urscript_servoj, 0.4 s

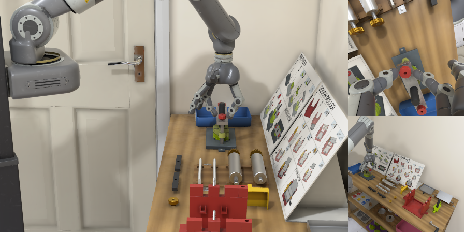R joints 23 56 31 90 -51 52 -118, 663 -11 931, 0 0 -100, -62 78 0, 32, tips 0 -29 176, 30 99 173, 0 26 178, -30 100 174. Torso joints 887. Base. Camera -260 -1647 1551, 39 86 -32, 91 -41 0
servoj([0.4039, 0.9706, 0.5476, 1.5730, -0.8874, 0.9158, -2.0680])
rq_move(202)
set_thumb([0.000, -0.029, 0.176])
set_index([0.030, 0.099, 0.173])
set_middle([0.000, 0.026, 0.178])
set_ring([-0.030, 0.100, 0.174])
set_torso([0.887])
set_base([0.000, 0.000, 0.0000])

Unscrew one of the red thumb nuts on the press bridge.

servoj([0.2564, 0.9056, 0.3313, 1.5794, -0.6134, 0.8354, -1.3118])
rq_move(200)
set_index([0.030, 0.122, 0.160])
set_ring([-0.030, 0.123, 0.158])
set_base([0.000, 0.000, -0.0002])
